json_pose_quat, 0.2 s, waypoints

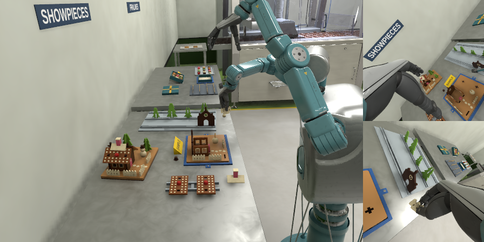R 540 -266 145, -13 14 -98, 62 -77 -19, 2, tips 15 39 124, 21 55 125, 4 56 125. L 496 9 524, 6 0 -100, -100 0 -6, 96, tips 15 12 123, 21 -106 124, 4 -106 125. Base. Camera 278 1209 711, 31 -87 -39, -95 -31 -6
{"right": {"position": [0.540, -0.266, 0.145], "rotation": [0.088, -0.939, -0.331, 0.037], "gripper": 0.002, "thumb": [0.015, 0.039, 0.124], "index": [0.021, 0.055, 0.125], "middle": [0.004, 0.056, 0.125]}, "left": {"position": [0.496, 0.009, 0.524], "rotation": [0.022, -0.707, 0.707, -0.021], "gripper": 0.096, "thumb": [0.015, 0.012, 0.123], "index": [0.021, -0.106, 0.124], "middle": [0.004, -0.106, 0.125]}, "base": [0.000, 0.000, 0.000]}

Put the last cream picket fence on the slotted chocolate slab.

{"right": {"position": [0.526, -0.183, 0.126], "rotation": [0.113, -0.874, -0.470, 0.048], "gripper": 0.000, "thumb": [0.017, 0.048, 0.121], "index": [0.020, 0.049, 0.123], "middle": [0.004, 0.052, 0.123]}, "left": {"position": [0.496, 0.010, 0.524], "rotation": [0.019, -0.709, 0.705, -0.018]}}
